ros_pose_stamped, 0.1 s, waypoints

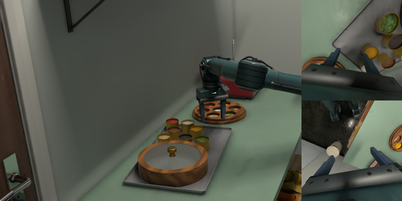R 415 31 290, 0 0 -100, 0 100 0, 110. L 325 537 76, 0 0 -100, 0 100 0, 69. Base. Camera -1095 1052 705, 92 -18 -34, -22 -97 -8
right_pose: {position: {x: 0.4152, y: 0.0310, z: 0.2899}, orientation: {x: 0.000, y: 1.000, z: 0.000, w: 0.000}}
right_gripper: {position: 0.1100}
left_pose: {position: {x: 0.3254, y: 0.5374, z: 0.0761}, orientation: {x: -0.002, y: 1.000, z: 0.002, w: 0.000}}
left_gripper: {position: 0.0695}
base: {forward: 0.0000, left: 0.0000, turn_left: 0.000}

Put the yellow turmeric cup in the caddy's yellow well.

right_pose: {position: {x: 0.4153, y: 0.0311, z: 0.2899}, orientation: {x: 0.000, y: 1.000, z: 0.000, w: 0.000}}
left_pose: {position: {x: 0.3229, y: 0.5922, z: 0.0738}, orientation: {x: -0.001, y: 1.000, z: 0.000, w: 0.000}}
base: {forward: -0.0002, left: -0.0002, turn_left: 0.000}
